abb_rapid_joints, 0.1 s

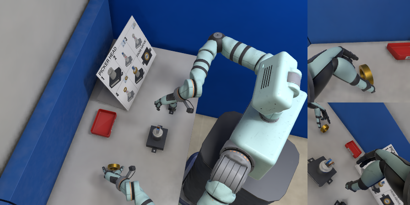R joints 77 30 -71 119 75 -101 106, 390 50 231, 0 -1 -100, 88 48 0, 54, tips 12 6 105, 18 73 106, 4 73 105. L joints -2 54 -16 99 38 -27 89, 465 374 58, 41 -57 -71, -81 -58 0, 53, tips 12 5 105, 13 -84 105, 5 -36 62. Torso joints 304. Base. Camera 117 615 1397, 25 -42 -87, -83 -56 3
T_ROB_R: MoveAbsJ [77.3,30.2,-71.0,119.1,74.8,-101.4,105.6], vmax, fine, tool0;
T_ROB_R: g_MoveTo 53.7;
T_ROB_R: Set_thumb [12.4,6.3,104.6];
T_ROB_R: Set_index [17.7,72.5,105.7];
T_ROB_R: Set_middle [3.5,72.5,105.3];
T_ROB_L: MoveAbsJ [-1.7,54.0,-16.1,98.8,37.7,-26.9,88.5], vmax, fine, tool0;
T_ROB_L: g_MoveTo 52.7;
T_ROB_L: Set_thumb [12.4,5.1,104.8];
T_ROB_L: Set_index [12.5,-84.0,105.4];
T_ROB_L: Set_middle [5.1,-36.4,62.0];
Set_torso [304.2];
Set_base [0.0,0.0,0.0];

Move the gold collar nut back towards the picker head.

T_ROB_R: g_MoveTo 54.0;
T_ROB_R: Set_thumb [12.7,6.3,104.4];
T_ROB_R: Set_index [17.7,72.7,105.7];
T_ROB_L: MoveAbsJ [-1.8,53.9,-16.0,98.8,37.5,-27.0,88.5], vmax, fine, tool0;
T_ROB_L: g_MoveTo 52.4;
T_ROB_L: Set_thumb [12.5,5.0,104.8];
T_ROB_L: Set_middle [5.1,-36.7,61.9];
